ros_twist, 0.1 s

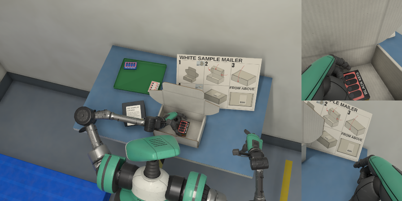R 434 -369 112, 25 33 -91, 97 -5 25, 72, tips 15 -12 123, 15 106 124, 6 44 74, -10 40 66, -21 39 60. L 481 -59 42, -3 -61 -79, -100 5 1, 59, tips 15 4 124, 15 -97 125, 6 -43 74, -10 -40 65, -21 -39 59. Base. Camera -325 -298 1716, 47 23 -85, 29 -95 -10

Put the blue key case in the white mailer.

right_twist: {linear: {x: 0.000, y: 0.000, z: 0.000}, angular: {x: 0.00, y: 0.00, z: 0.00}}
right_gripper: {position: 0.071}
right_thumb: {thumb_x: 0.000, thumb_y: 0.000, thumb_z: 0.000}
right_index: {index_x: 0.000, index_y: 0.000, index_z: 0.000}
right_middle: {middle_x: 0.000, middle_y: 0.000, middle_z: 0.000}
right_ring: {ring_x: 0.000, ring_y: 0.000, ring_z: 0.000}
right_little: {little_x: 0.000, little_y: 0.000, little_z: 0.000}
left_twist: {linear: {x: -0.014, y: 0.118, z: 0.131}, angular: {x: 0.00, y: 0.00, z: 0.08}}
left_gripper: {position: 0.060}
left_thumb: {thumb_x: 0.000, thumb_y: 0.000, thumb_z: 0.000}
left_index: {index_x: 0.000, index_y: 0.000, index_z: 0.000}
left_middle: {middle_x: 0.000, middle_y: 0.000, middle_z: 0.000}
left_ring: {ring_x: 0.000, ring_y: 0.000, ring_z: 0.000}
left_little: {little_x: -0.004, little_y: 0.000, little_z: 0.012}
cmd_vel: {linear: {x: 0.000, y: 0.000}, angular: {z: 0.00}}
